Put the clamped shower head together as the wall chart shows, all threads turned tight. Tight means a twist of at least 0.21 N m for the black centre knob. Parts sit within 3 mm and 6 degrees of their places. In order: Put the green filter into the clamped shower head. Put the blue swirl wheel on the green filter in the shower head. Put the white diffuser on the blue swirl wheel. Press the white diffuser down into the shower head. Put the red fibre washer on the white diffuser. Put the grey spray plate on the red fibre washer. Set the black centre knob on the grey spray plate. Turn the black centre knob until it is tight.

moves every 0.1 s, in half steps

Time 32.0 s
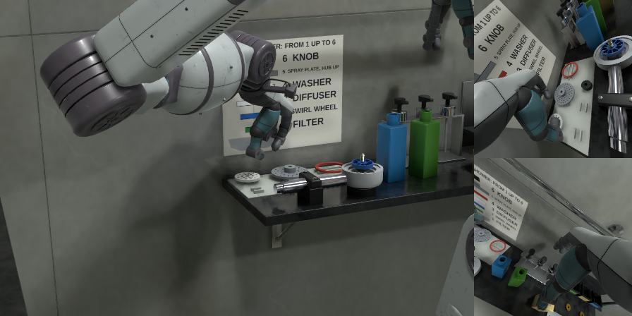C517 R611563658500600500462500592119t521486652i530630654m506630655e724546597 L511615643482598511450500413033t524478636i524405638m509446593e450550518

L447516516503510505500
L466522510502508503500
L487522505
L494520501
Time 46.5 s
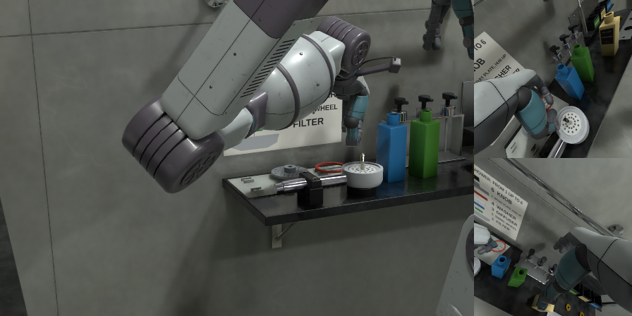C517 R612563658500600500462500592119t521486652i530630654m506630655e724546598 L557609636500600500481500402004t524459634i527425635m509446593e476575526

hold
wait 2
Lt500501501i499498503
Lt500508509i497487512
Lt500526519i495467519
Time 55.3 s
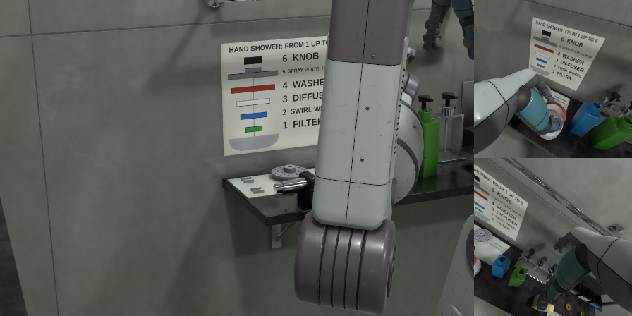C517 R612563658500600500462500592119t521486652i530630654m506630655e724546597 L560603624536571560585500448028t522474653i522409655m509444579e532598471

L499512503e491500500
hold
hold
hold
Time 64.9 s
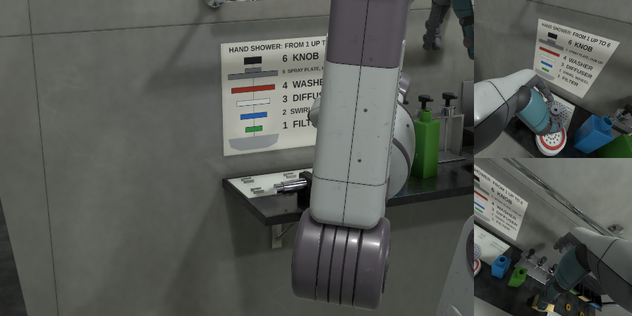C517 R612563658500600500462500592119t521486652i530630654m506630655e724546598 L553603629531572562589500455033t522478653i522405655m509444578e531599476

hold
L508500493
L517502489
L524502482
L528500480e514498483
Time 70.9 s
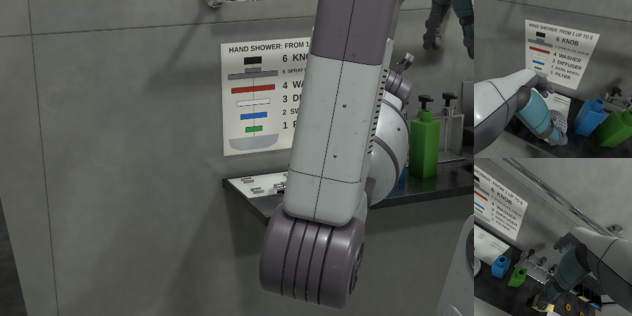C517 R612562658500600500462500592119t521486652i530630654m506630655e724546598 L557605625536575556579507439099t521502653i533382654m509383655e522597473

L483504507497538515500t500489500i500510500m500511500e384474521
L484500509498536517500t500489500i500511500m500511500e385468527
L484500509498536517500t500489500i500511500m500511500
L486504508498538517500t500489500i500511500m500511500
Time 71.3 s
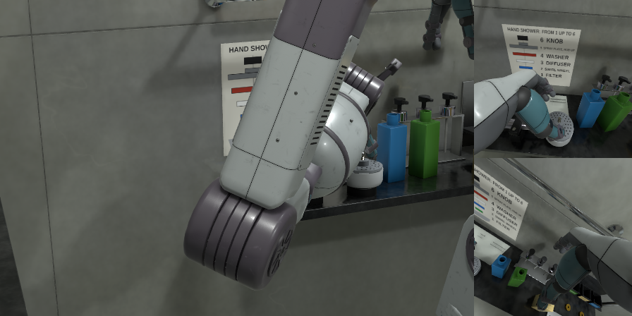C517 R612562658500600500462500592119t521486652i530630654m506630655e724546597 L555605626539580547563514424076t521491653i533394655m509395655e500591479

L483502510500538516500t500490500i500511500m500511500
L485502510500538516500t500490500i500511500m500511500
L485502510497538515500t500491500i500511500m500511500
L487502510497538515500t500491500i500505500m500505500
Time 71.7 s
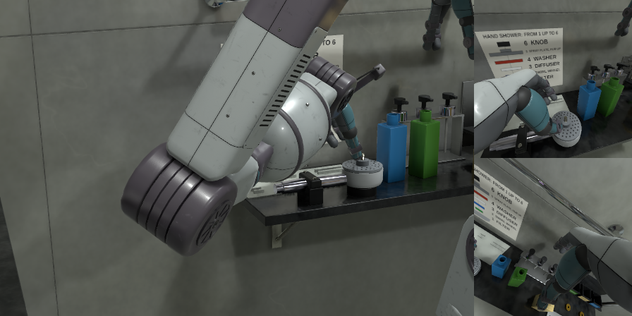C517 R612563658500600500462500592119t521486652i530630654m506630655e724546598 L551606628539585534536520409048t521478653i533409655m509411654e481582486

L484500509497538515500t500492500i500505500m500504500
L484502509498538517500t500499500i500502500e414436548
L485502510500538516500t500495499i500505499m500505499e421434551
L487502510499536514500t500499500i500501500m500501500e428434552
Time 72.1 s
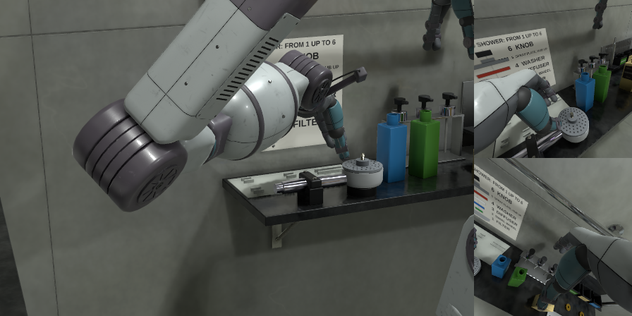C517 R612563658500600500462500592119t521486652i530630654m506630655e724546598 L548607630536590524509522403038t521472653i533413654m509414654e465570496

L487502510497536515500t500496500i500501500m500501500e435434552
L487500510497538515500t501491499i500503500m500503499
L487502510498538517500t499500500i501500500m500499500
L487502510497538515500t500502500i500499500
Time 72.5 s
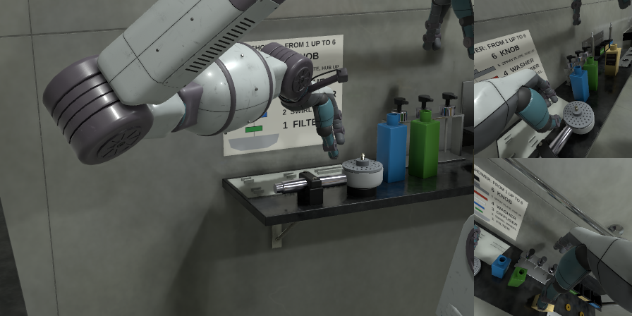C517 R612563658500600500462500592119t521486652i530630654m506630655e724546598 L546607631531594516485521403031t522466653i534415654m509416654e454558507

L487504510497538515500m500497501
L487502510497538515500
L489502509498536517500
L489500509498536517500
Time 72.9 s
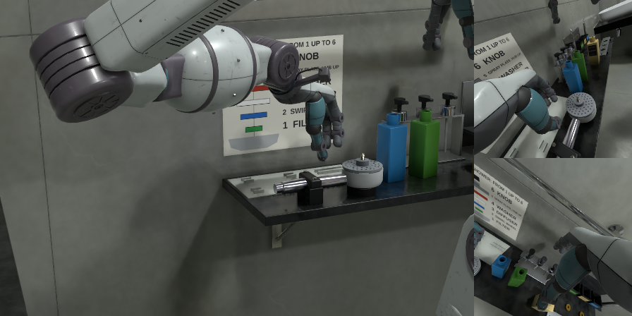C517 R611563658500600500462500592119t521486652i530630654m506630655e724546598 L543608633521597507456516412038t521471653i533413654m509413654e447546517

L489502509498536517500
L489502509497538515500
L487502510497538515500
L487502510498536517500
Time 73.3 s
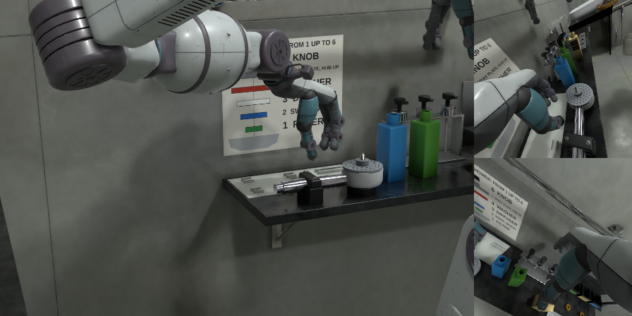C517 R612563658500600500462500592119t521486652i530630654m506630655e724546598 L540608634511599502433509426038t522471653i533413654m509413655e444538527

L490504508498536517500
L491512505497532515500
L493522504497524511500
L495534503498516508500
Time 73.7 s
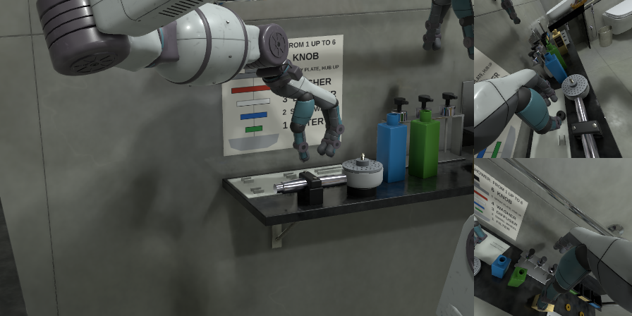C517 R612563658500600500462500592119t521486652i530630654m506630655e724546598 L538612635502600500419501441038t522471653i533413654m509413655e445534535

L497538502e509506516
L497536502499504503500
L500528500
L501518502500502500500
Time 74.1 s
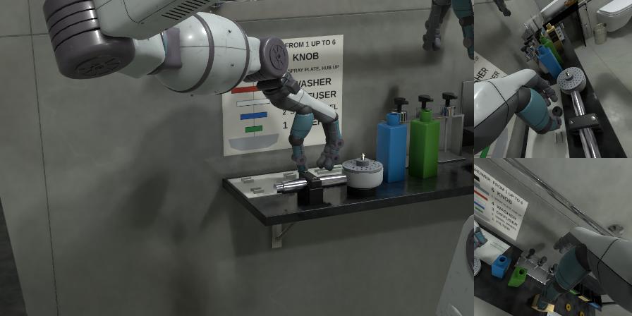C517 R612563658500600500462500592119t521486652i530630654m506630655e724546598 L537618635500600499418500443038t522471653i533413654m509413655e447535537

L502508499
hold
hold
hold
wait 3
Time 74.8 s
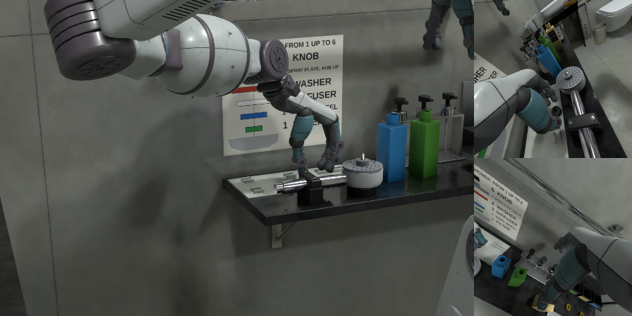C517 R612563658500600500462500592119t521486652i530630654m506630655e724546598 L537619635500600499417500444038t522471653i533413654m509413655e447536537

L503508505
L506518510503498501500
L506526510
L504526507
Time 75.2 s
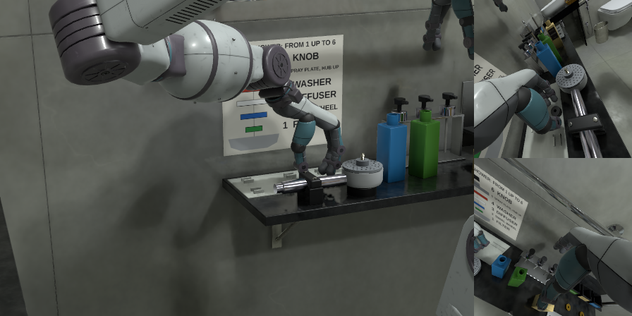C517 R612563658500600500462500592119t521486652i530630654m506630655e724546598 L538623637500600500418500443038t522471653i533413654m509413655e448538538

L502522503
L501520502
hold
hold
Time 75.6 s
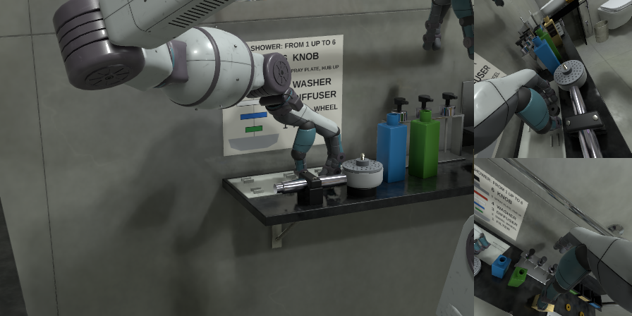C517 R612563658500600500462500592119t521486652i530630654m506630655e724546598 L538626637500600500418500443038t521471653i533413654m509413655e450540538

L500500500
Lt500496500i500503500m500504500
Lt500493500i500506500m500507500
Lt500489500i500509500
Lt500495500i500504500m500505500
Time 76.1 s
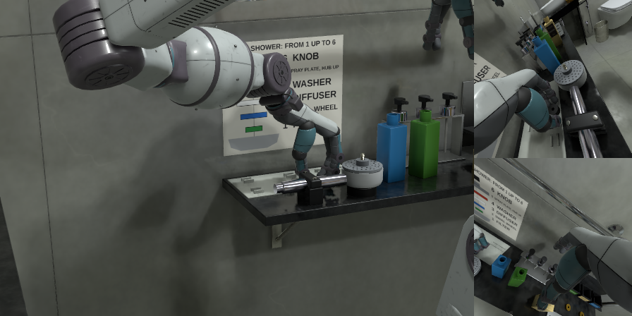C517 R612563658500600500462500592119t521486652i530630654m506630655e724546598 L538626637500600500418500443027t522466653i533418654m509419655e450540538

Lt500496500i500504500m500505500
Li500501500m500501500
Lt501492498i500504499m500503498
Lt501486496i499506498m500505497
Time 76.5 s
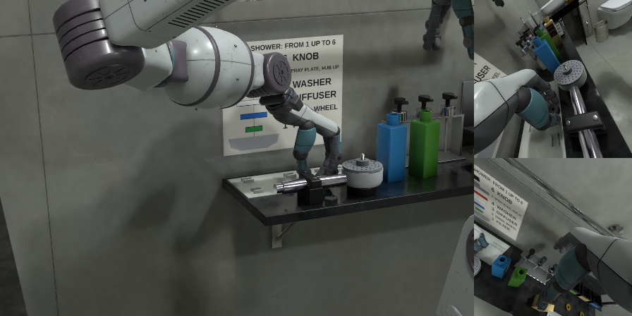C517 R612563658500600500462500592119t521486652i530630654m506630655e724546598 L538626637500600500418500443022t522463653i533421654m509422654e450540538

Lt501484495i499507498m500507497
Li499508498
Lm499507498
hold
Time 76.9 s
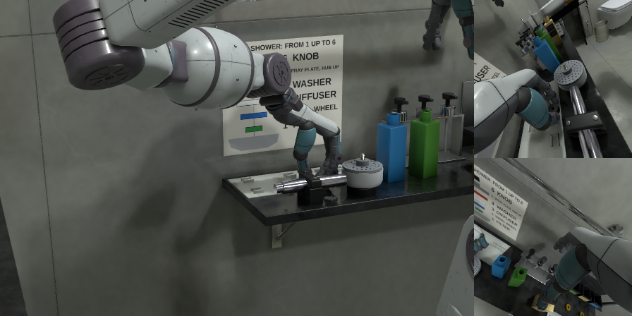C517 R612563658500600500462500592119t521486652i530630654m506630655e724546598 L538626637500600501418500443018t522461652i534422654m509422654e450540538

hold
L500490500
L500478500
L500464500500498500500
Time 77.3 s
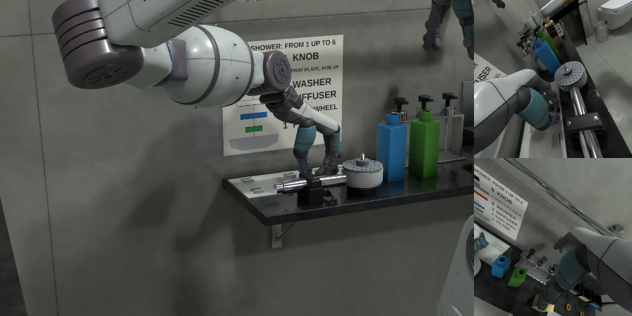C517 R612563658500600500462500592119t521486652i530630654m506630655e724546598 L538624637500600501418500443018t522461652i534422654m508422654e449539538

L503458498498494501500
L509462495498482501500
L517470493500470500500
L521478488500464500500
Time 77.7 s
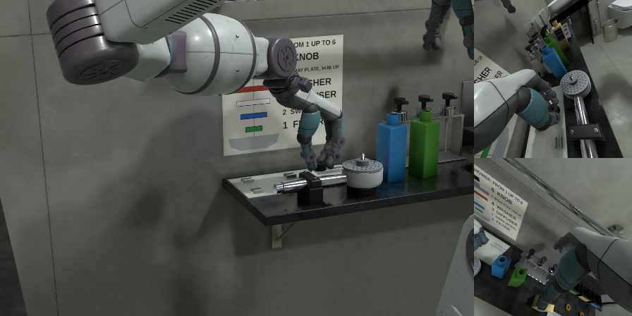C517 R612563658500600500462500592119t521486652i530630654m506630655e724546597 L540617637500600500425500434018t522461652i534422654m508422654e448538536

L523478487500462500500e504520479
L522478490500460500500e508524482
L522478490502460499500
L524478489502462499500
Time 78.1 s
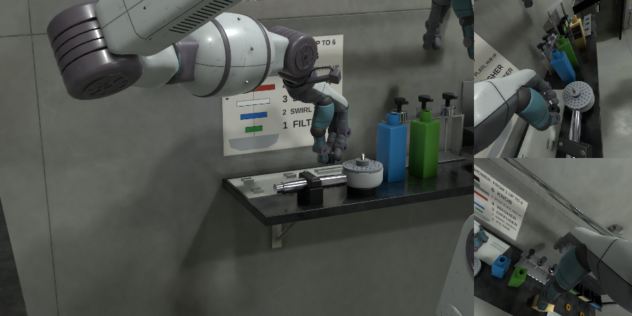C517 R612563658500600500462500592119t521486652i530630654m506630655e724546597 L544612634500600500446500416018t522461652i534422654m508422654e449543533

L523478487500462500500
L522478490501460502500
L522478490501460502500
L524480489501460502500
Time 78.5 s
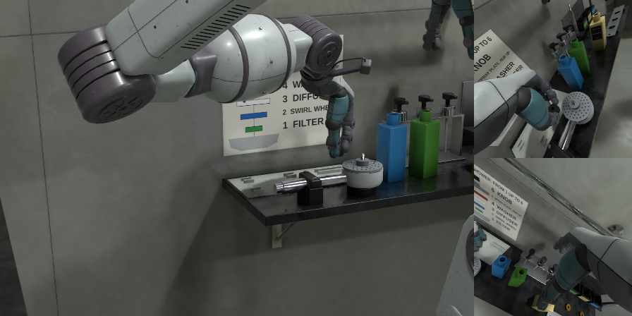C517 R612563658500600500462500592119t521486652i530630654m506630655e724546597 L548608632500600500467500406018t522461652i534422654m508422654e454551530

L524478489500462500500
L524478489500462500500e534534516
L522478490499462503500e536532519
L522480490499462503500e539534522
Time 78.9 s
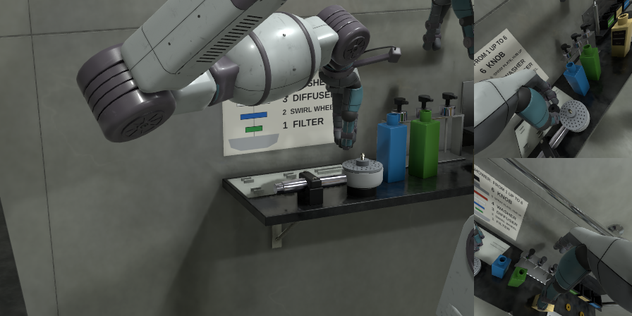C517 R612563658500600500462500592119t521486652i530630654m506630655e724546597 L553603630501600500497500400018t522461652i534422654m508422654e461558532

L521482488498464501500e541534521
L519484489500468500500
L517486493499472503500
L513492495499480503500
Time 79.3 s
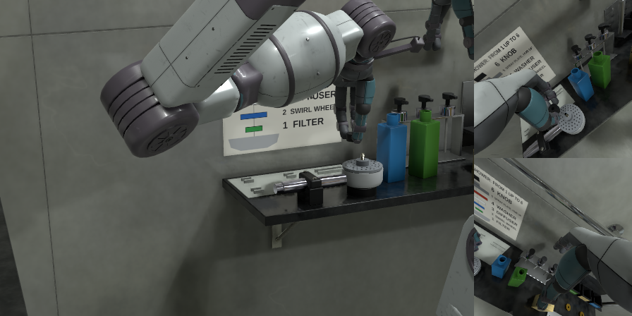C517 R612563658500600500462500592119t521486652i530630654m506630655e724546598 L556599628501600501521501402018t522461652i534422654m508422654e468565535

L510500497498486501500
L503508498
L502514499
L502514499
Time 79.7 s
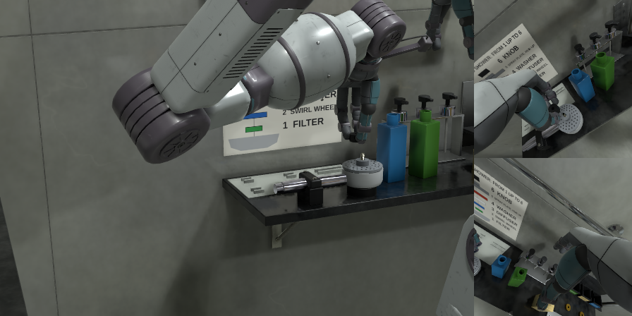C517 R612563658500600500462500592119t521486652i530630654m506630655e724546597 L558600628500600500527500404018t522461652i534422654m508422654e471567536

L502512499
L500506500
hold
hold
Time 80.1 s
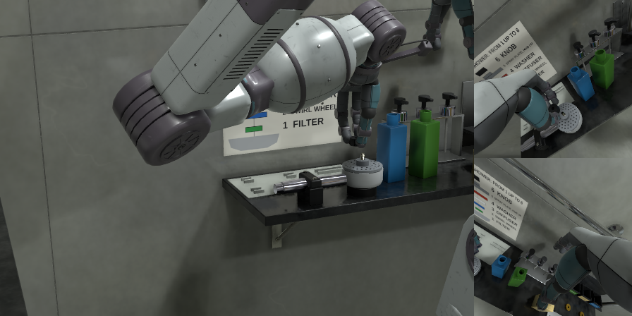C517 R612563658500600500462500592119t521486652i530630654m506630655e724546597 L558602627500600500527500404018t522461652i534422654m508422654e472567535

hold
L506504499
L513508495
L516508496
L513506495
